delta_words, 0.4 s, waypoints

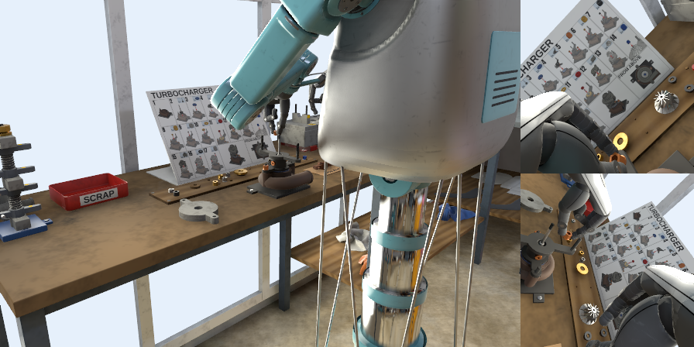R 191 204 1321, 0 100 0, -100 0 3, 11, tips 15 29 124, 15 65 125, 6 44 75. L 44 240 1195, -1 100 0, 65 0 -76, 2, tips 15 -34 124, 16 -58 126, 7 -44 64. Base. Camera 406, 0 30 95, 100 0 0

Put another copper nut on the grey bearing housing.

R right 0 open 1t500501500i500499500m500500499 L right 44 down 55 away 2 cw 6 close 2t501492498i501508498m500500500 B500500500
